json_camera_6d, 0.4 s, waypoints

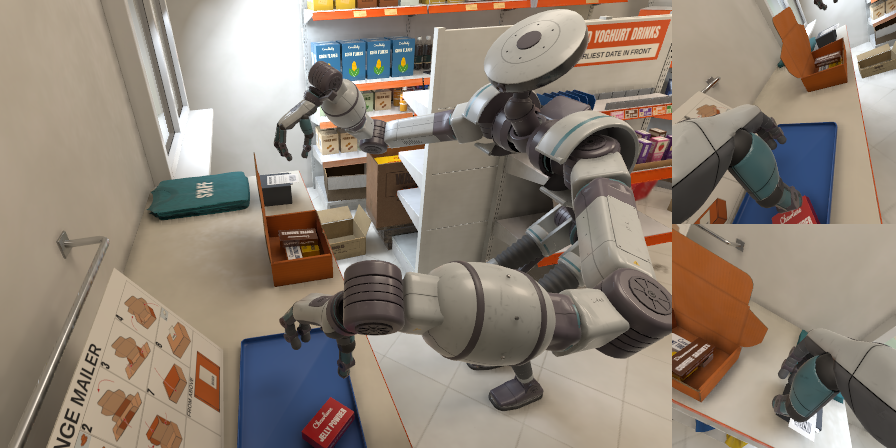R -128 -229 1342, 6 89 45, -97 15 -18, 30, tips 22 33 153, 30 83 155, 6 83 155. L -26 233 755, -2 83 55, 75 37 -55, 83, tips 21 -6 153, 30 -109 155, 6 -110 154. Base. Camera 1509, -3 -86 -52
{"right": {"position": [-0.128, -0.229, 1.342], "rotation": [0.223, 0.424, -0.878, -0.973, 0.148, -0.176], "gripper": 0.030, "thumb": [0.022, 0.033, 0.153], "index": [0.030, 0.083, 0.155], "middle": [0.006, 0.083, 0.155]}, "left": {"position": [-0.026, 0.233, 0.755], "rotation": [0.663, -0.403, 0.630, 0.748, 0.375, -0.547], "gripper": 0.083, "thumb": [0.021, -0.006, 0.153], "index": [0.030, -0.109, 0.155], "middle": [0.006, -0.110, 0.154]}, "base": [0.000, 0.000, 0.000]}

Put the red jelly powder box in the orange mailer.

{"right": {"position": [-0.129, -0.229, 1.343], "rotation": [0.226, 0.425, -0.877, -0.973, 0.150, -0.178], "gripper": 0.031, "thumb": [0.022, 0.033, 0.153], "index": [0.030, 0.084, 0.155], "middle": [0.006, 0.084, 0.155]}, "left": {"position": [-0.014, 0.292, 0.705], "rotation": [0.613, -0.426, 0.665, 0.789, 0.357, -0.500], "gripper": 0.084, "thumb": [0.021, -0.005, 0.153], "index": [0.030, -0.110, 0.155], "middle": [0.006, -0.110, 0.155]}, "base": [0.000, 0.000, 0.000]}
